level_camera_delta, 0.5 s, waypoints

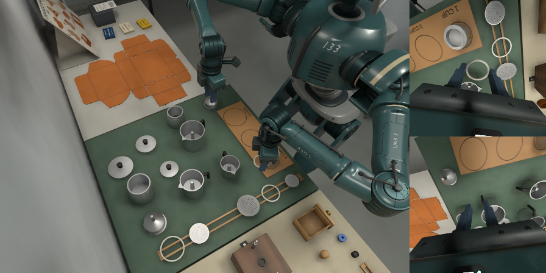R 21 709 676, 0 100 0, 49 0 -87, 26. L 190 779 453, 0 100 0, -7 0 -100, 51. Base. Camera 1674, 0 82 58, 100 0 0

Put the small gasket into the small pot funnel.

R500501500500500500500 L548507563500524500494 B500500500
